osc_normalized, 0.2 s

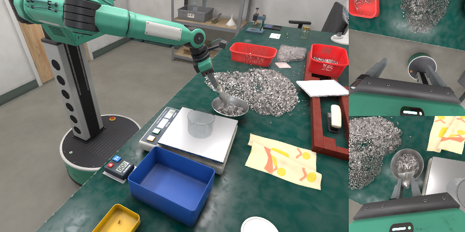R 780 -9 177, 41 24 -88, 45 -89 -4, 22. L 518 405 358, 0 0 -100, 0 -100 0, 110. Camera 1043 -832 648, -38 70 -61, 88 48 0

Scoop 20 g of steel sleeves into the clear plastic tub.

[-0.004, -0.001, -0.002, 0.017, -0.004, -0.014, 0.79, 0.000, 0.000, 0.000, 0.000, 0.000, 0.000, -1.00]
